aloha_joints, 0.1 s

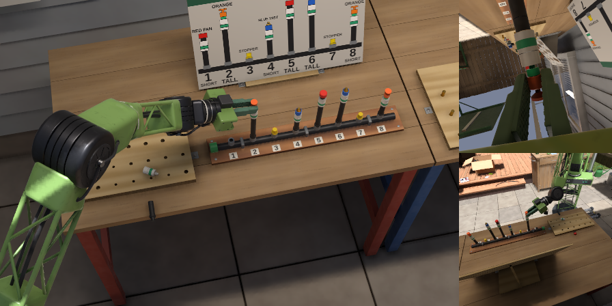R joints 10 49 91 61 -43 -37, 1079 -324 208, 61 -71 -35, 76 66 0, 15. Torso joints 641. Base. Camera 92 -615 1736, 47 18 -87, 33 -94 -1
[0.174, 0.858, 1.583, 1.062, -0.744, -0.646, 0.15, 0.641, 0.000, 0.000, 0.000]

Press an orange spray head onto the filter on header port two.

[0.175, 0.869, 1.582, 1.062, -0.741, -0.642, 0.00, 0.641, 0.000, 0.000, 0.000]
